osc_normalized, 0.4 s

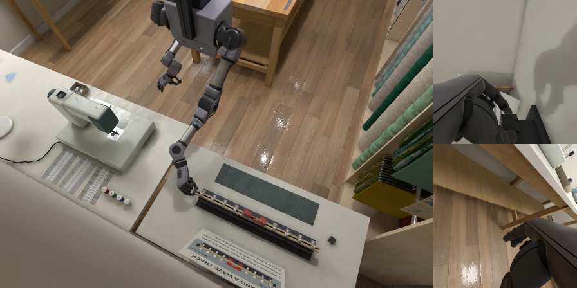R 105 -268 797, -30 -14 -94, 75 -65 -14, 96, tips 15 -12 123, 26 105 124, 5 106 125, -16 106 122, -40 102 103. L 694 351 956, 2 78 -63, -97 -15 -21, 12, tips 14 -27 124, 22 -63 126, 5 -46 63, -12 -43 56, -28 -40 51. Base. Camera 953 710 2207, -38 -28 -88, -51 86 -5

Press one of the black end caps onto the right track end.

[0.000, 0.000, 0.000, 0.000, 0.000, 0.000, -1.00, 0.000, 0.000, 0.000, 0.000, 0.000, 0.000, 0.000, 0.000, 0.000, 0.000, 0.000, 0.000, 0.000, 0.000, 0.000, 0.003, 0.002, 0.001, 0.005, -0.009, 0.008, 1.00, 0.000, 0.000, 0.000, 0.000, 0.000, 0.000, 0.000, 0.000, 0.000, 0.000, 0.000, 0.000, 0.000, 0.000, 0.000, 0.000, 0.000, 0.000]
